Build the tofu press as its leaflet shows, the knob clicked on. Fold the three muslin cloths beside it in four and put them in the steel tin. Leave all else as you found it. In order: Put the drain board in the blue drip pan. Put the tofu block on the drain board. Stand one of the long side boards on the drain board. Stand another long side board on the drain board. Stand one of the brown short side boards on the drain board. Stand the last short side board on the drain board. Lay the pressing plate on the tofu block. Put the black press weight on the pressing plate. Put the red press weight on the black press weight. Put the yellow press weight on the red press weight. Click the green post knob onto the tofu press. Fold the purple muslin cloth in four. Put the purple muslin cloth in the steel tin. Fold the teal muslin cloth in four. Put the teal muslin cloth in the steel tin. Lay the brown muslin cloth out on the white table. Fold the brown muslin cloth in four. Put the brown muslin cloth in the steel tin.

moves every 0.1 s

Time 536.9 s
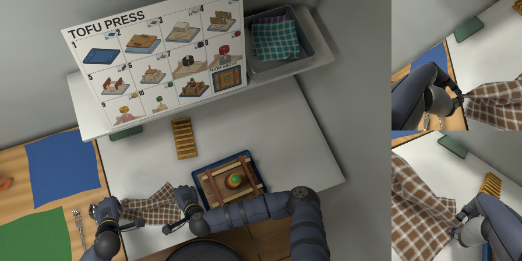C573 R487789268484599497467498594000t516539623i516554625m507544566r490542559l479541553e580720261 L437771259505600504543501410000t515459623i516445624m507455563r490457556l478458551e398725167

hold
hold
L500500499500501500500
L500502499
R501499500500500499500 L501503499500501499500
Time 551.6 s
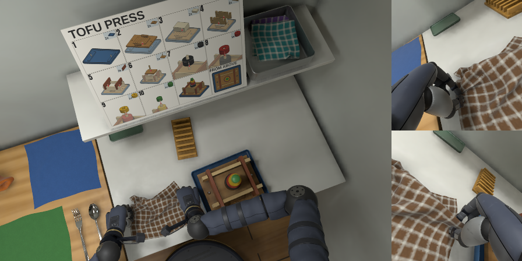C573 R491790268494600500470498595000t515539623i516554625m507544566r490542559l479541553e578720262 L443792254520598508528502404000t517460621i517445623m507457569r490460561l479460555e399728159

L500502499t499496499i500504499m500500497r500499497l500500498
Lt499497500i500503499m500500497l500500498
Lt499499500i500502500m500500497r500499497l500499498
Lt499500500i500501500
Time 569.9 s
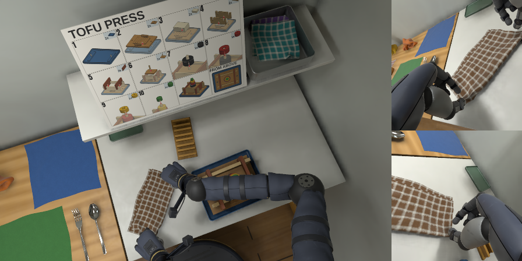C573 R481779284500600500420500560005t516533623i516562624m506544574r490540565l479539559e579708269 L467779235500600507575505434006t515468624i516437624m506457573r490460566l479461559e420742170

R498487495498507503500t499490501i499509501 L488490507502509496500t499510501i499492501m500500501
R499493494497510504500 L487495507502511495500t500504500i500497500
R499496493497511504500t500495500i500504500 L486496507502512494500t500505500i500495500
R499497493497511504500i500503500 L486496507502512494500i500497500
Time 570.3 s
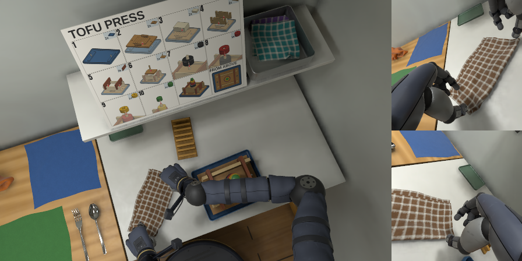C573 R480775281494600496429498570018t515523624i515571625m506543574r490540566l479539560e580710268 L462775239508599509564502424018t515476624i515430625m506457574r490460566l478461559e409736166

R499496493497510504500t500497500 L487496507502512494500t500503500i500497500
R499496493497510504500t500497500i500503500 L487497507502512494500t500503500i500497500
R500496493497511504500e501505497 L487497507503512494500
R499497493497511504500t501498500i500503500 L486496507503512494500t500502500i499498500
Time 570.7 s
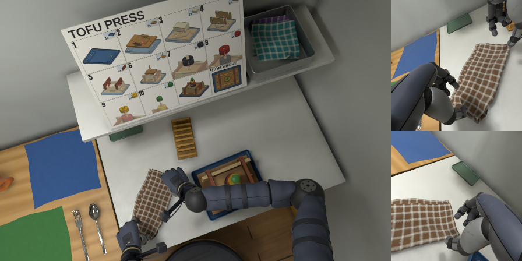C573 R479773278487599493441498581024t515520624i515574625m506543574r490540566l479539560e581713266 L457774242518598510550499413023t515480624i516426625m506457574r490460566l478461559e399728161

R499497493497511504500 L486497507502511494500t500502500
R499497493497511504500t500498500i500502500 L486497508502511494500t500502500i500498500
R500496493497511504500 L487497508502512494500
R499496493497510504500t500497500i500502500 L487496508503512494500t500502500i500498500e484477495
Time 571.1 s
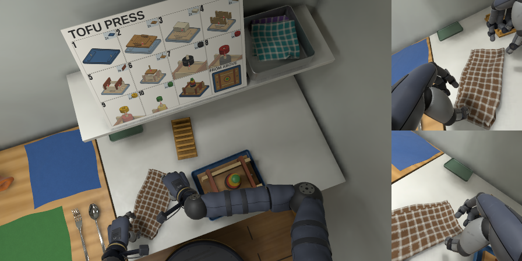C573 R479772275480598491455499589026t515518624i515576625m506543574r490540566l479539560e581717264 L451773245528596508533498406026t515482624i515424625m506457574r490460566l478461559e392719157

R499497493497510504500t500498500i500501500 L487497508503512494500
R498499492498511504500i500501500 L488497509502512495500t500502500i500499500
R497500491499512503500 L491499511501512497500i500499500
R497502490499512502500t500499500i500501500 L494500514501512498500i500499500
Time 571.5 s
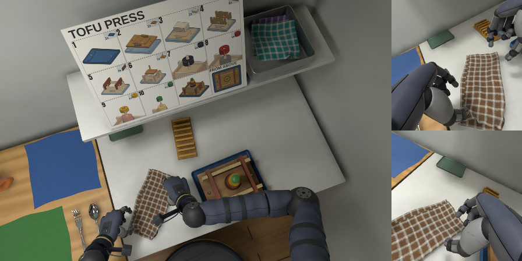C573 R478771272473596492471500596029t515516624i515577625m506543574r490540566l479539560e579721261 L447772249536593505516500401029t515484624i515423625m506457574r490460566l478461559e387711158

R496503490499511502500 L496501515500513499500
R496503490500511502500 L498502517500513500500t500501500i500499500
R496503490500512502500e487511493 L500503518500513500500
R496503489500512502500t500499500i500501500e486510493 L500503517500513500500i500499500
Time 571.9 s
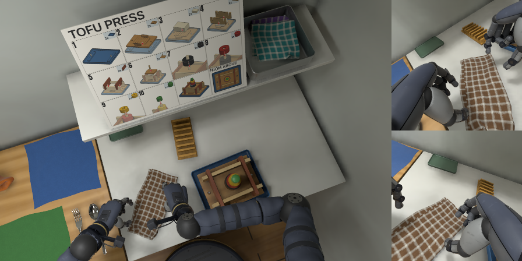C573 R476772268469595497488500599030t515516624i515578625m506543574r490540566l479539560e574727257 L446773256537593498497500400030t515484624i515422625m506457574r490460566l478461559e386707166

R496504489500512501500 L499502517500513500500
R496504489500512501500 L499503517500513501500t500501500i500499500
R496503490500511502500 L500503517500513501500
R496503491500510502500 L500502516500513500500
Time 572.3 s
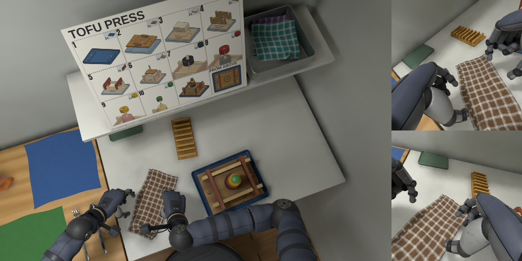C573 R474773263466594502505500600031t515515624i515579625m506543574r490540566l479539560e568732253 L445774263535593491477499403031t515485624i515421625m506457574r490460566l478461559e388705176

R497502493500509501500 L500502514501511500500
R498502494500507501500 L500502511501509500500
R498501495500505501500 L500501507500506500500
R498501496500503501500 L500500505500504500500
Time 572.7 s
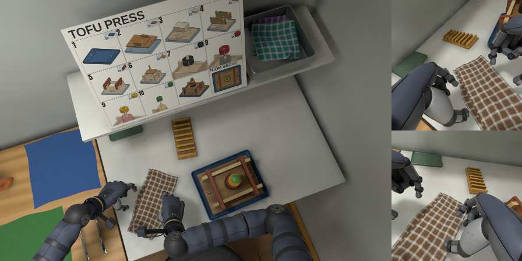C573 R473774261465594506515500599031t515515624i515579625m506543574r490540566l479539560e565735249 L445775268534593487465500406031t515485624i515421625m506457574r490460566l478461559e390706182

hold
hold
hold
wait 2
L500501499
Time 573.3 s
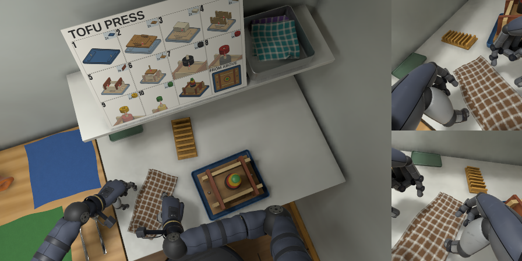C573 R473774260465593506517500599031t515515624i515579625m506543574r490540566l479539560e564736249 L445775268534593487463500407031t515485624i515421625m506457574r490460566l478461559e391706183

hold
hold
hold
R501504500 L502503500e500497503
R501508500500501500500 L504507500e502501504
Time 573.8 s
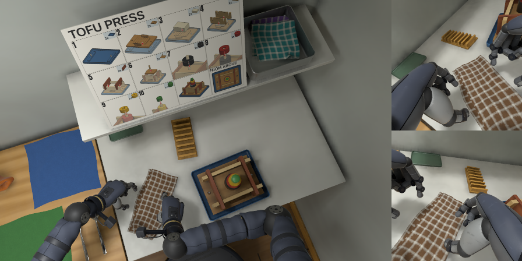C573 R473775260465593506517500599031t515515624i515579625m506543574r490540566l479539560e564736249 L445776268534593486463500407031t515485624i515421625m506457574r490460566l478461559e391706183

R502512501500501501500 L506510500500501499500e504506503
R502514501t500499500i500501500 L507512499t501501500i500499500
R502515500501501501500 L508513499
R501514500501501501500e502501497 L508513499500500499500t500501500
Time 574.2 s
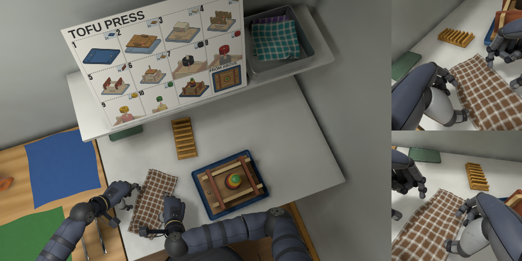C573 R473781261464593507519500598032t515514624i515579625m506543574r490540566l479539560e566737247 L448780268534593486462500408032t515486624i515420625m506457574r490460566l478461559e393709184

R501513500501500502500t500499500e502500498 L508513499
R501511501 L507512499500501499500
R501509500 L506512499499501499500
R500506500 L504509500
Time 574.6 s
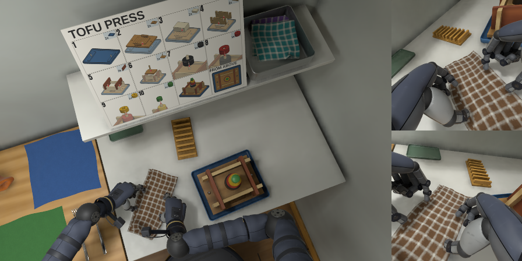C573 R474786261462592508519499598032t515514624i515580625m506543574r490540566l479539560e567738246 L451786268536592485461500408033t515486624i515420625m506457574r490460566l478461559e395712185

R500506500500501500500 L503508499
R500505500 L502506499
R499505500 L501505500
R500505500 L501505500
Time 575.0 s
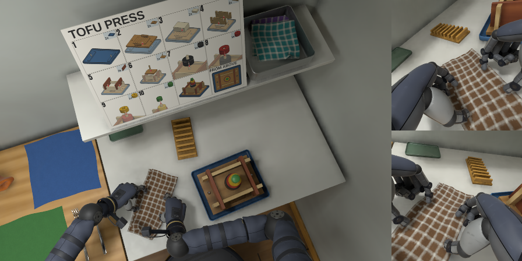C573 R473788261462592508519499598033t515514624i515580625m506543574r490540566l479539560e566738245 L452789267536592485461500408033t515486624i515420625m506457574r490460566l478461559e397714185

R500506500 L501505500
R500505500 L501505500
R499505500 L501505500
R500505500 L501505499
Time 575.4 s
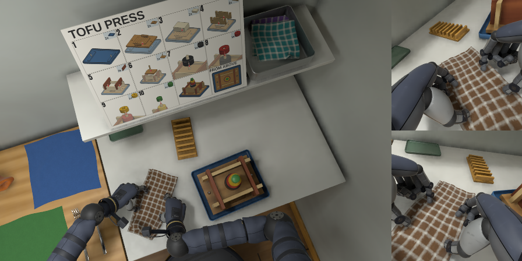C573 R473790261462592508519499598033t515514624i515580625m506543574r490540566l479539560e566739244 L453791267536592485461500408033t515486624i515420625m506457574r490460566l478461559e398715186

R500505500 L501505499
R500505500 L501506499
L501507499
hold
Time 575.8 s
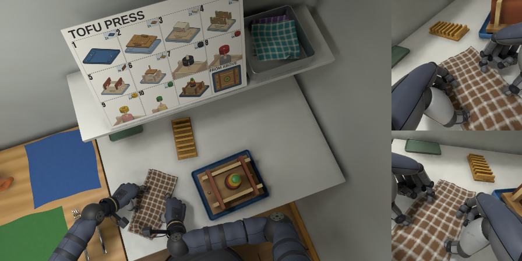C573 R473791261462592508519499598032t515514624i515580625m506543574r490540566l479539560e566739244 L453791268536592485461500408033t516487624i515420625m506457574r490460566l478461559e398716186

Rt500499501
hold
Rt500500501
Rt500505500i500495500m500500499r500500499l500500499 Lt499494500i500505500m500500499
R499504501500500500500t501510499i501490499m500500497r500500497l500500497 Lt500489499i501510499m500500497r500500497l501500498
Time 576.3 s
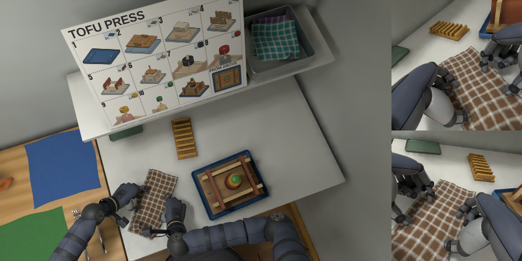C573 R473791261462592508519500598030t515515625i515577625m506543574r490540566l478539559e566739244 L453791268536592485461500408032t516486624i515422625m506457574r490460566l478461559e398716186

Rt501519497i502482498l501500497 Lt500480497i501518497
Rt501521496i502482497m500500497r500500497 Lt500476495i502522495m500500497r500500497l501500497
Rt499513497i500490498m500500497r500500497l501501498 Lt499484497i501514497m500500497r500500497
Rt499504500i500497500m500500497l501501498 Lt498495500i500503500m500500497r500500497l501500498
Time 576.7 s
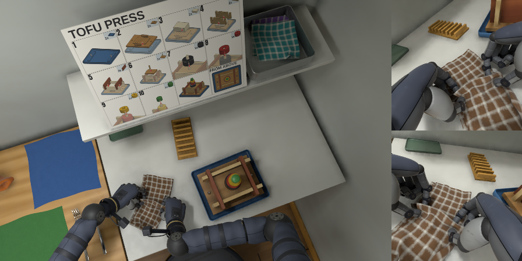C573 R473792261462592508519500598002t517534621i517560623m506543570r490540562l479539556e566739244 L453792267536592485461500408000t518464620i517442621m506457570r490460562l479461556e399716186

Rt499498501i499502501m500500497r500500497l500500498 Lt497503502i499496502m500500497r500500497l500500498
Rt499497502i499503502l500500498 Lt497505503i499495503
Rt499494502i499506502m501500500r500500499l501500500 Lt498508502i499494502m501500500r499500500
Rt499489502i499510502m500499503r500500503l500500503 Lt497512503i498489503m500501503r500500502l500500503
